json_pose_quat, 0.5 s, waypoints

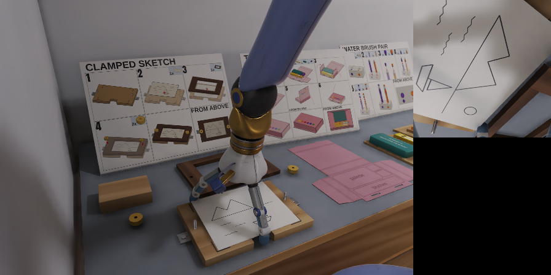R 454 24 20, 11 -1 -99, 99 -10 11, 142, tips 0 -97 137, 80 48 140, -80 47 140. Base. Camera 96 309 396, 78 -46 -43, -50 -86 1
{"arm": {"position": [0.454, 0.024, 0.020], "rotation": [0.043, 0.740, 0.670, 0.037], "gripper": 0.142, "thumb": [0.000, -0.097, 0.137], "index": [0.080, 0.048, 0.140], "middle": [-0.080, 0.047, 0.140]}, "base": [0.000, 0.000, 0.000]}

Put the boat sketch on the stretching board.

{"arm": {"rotation": [0.044, 0.740, 0.670, 0.037], "thumb": [0.000, -0.105, 0.130], "index": [0.092, 0.053, 0.132], "middle": [-0.092, 0.053, 0.132]}}
